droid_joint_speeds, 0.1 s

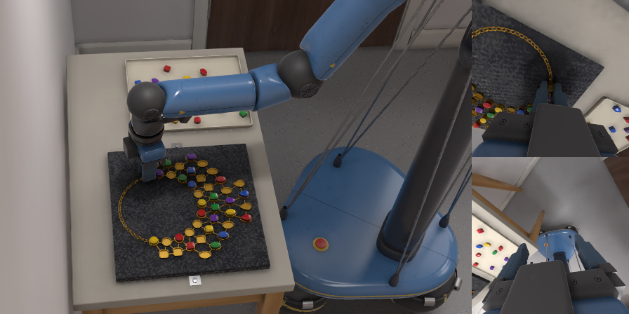R joints -27 28 86 0 -114 27, 532 11 141, 0 0 -100, 0 -100 0, 94. L joints 44 23 74 0 -97 5, 435 561 35, 0 0 -100, 76 -65 0, 15. Torso joints 760. Base. Camera -69 1438 1387, 21 -58 -79, -90 -44 9

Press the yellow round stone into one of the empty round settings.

[-0.02, 0.05, -0.10, -0.01, 0.03, 0.01, 0.00, -0.01, 0.06, -0.32, 0.00, 0.24, 0.01, 1.00, -0.001, 0.000, 0.000, 0.00]
